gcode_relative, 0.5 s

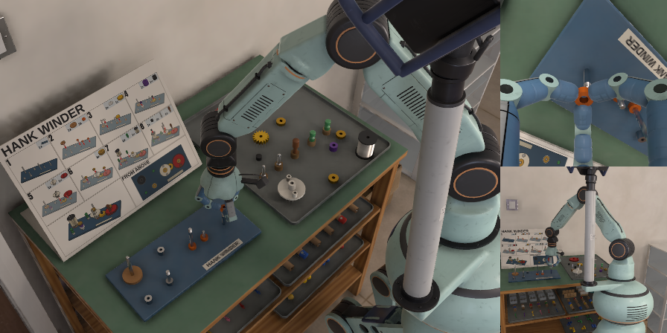R 333 333 63, -1 0 -100, -19 98 0, 12, tips 0 -14 132, 13 6 132, -12 6 132. Base. Camera -310 821 1162, 49 -43 -76, -66 -75 0

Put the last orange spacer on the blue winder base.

G91 G1 X-1.9 Y3.3 Z-5.9 A0.0 B0.0 C0.0 S0.0
